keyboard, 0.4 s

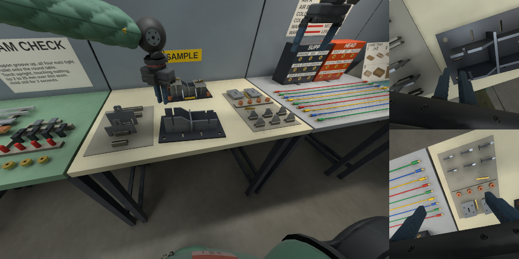R 434 99 574, 0 100 0, -99 0 -15, 110. L -126 257 459, 0 100 0, 92 0 -39, 17. Camera 389, 0 67 74, 100 0 0

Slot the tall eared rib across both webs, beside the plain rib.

R> d1 L> a87 r21 e25
